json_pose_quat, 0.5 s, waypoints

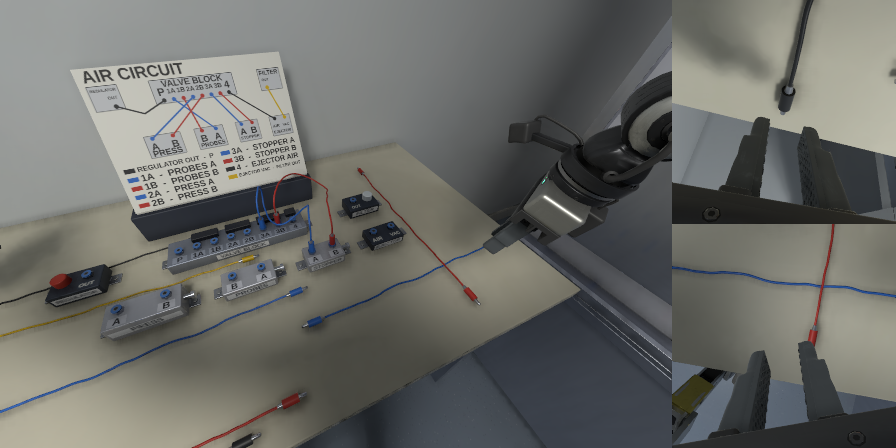R 371 -247 193, 19 19 -96, 71 -70 0, 24. L 327 747 65, -24 49 -84, -89 -45 0, 24. Base. Head 0 45. Camera 121 0 475, 71 0 -71, 0 -100 0
{"right": {"position": [0.371, -0.247, 0.193], "rotation": [0.052, -0.915, -0.381, -0.123], "gripper": 0.024}, "left": {"position": [0.327, 0.747, 0.065], "rotation": [0.152, -0.816, 0.504, 0.241], "gripper": 0.024}, "base": [0.000, 0.000, 0.000], "head": [0.001, 0.786]}

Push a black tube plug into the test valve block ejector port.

{"right": {"position": [0.372, -0.247, 0.193]}, "left": {"position": [0.320, 0.764, 0.025], "rotation": [0.191, -0.799, 0.467, 0.327]}}
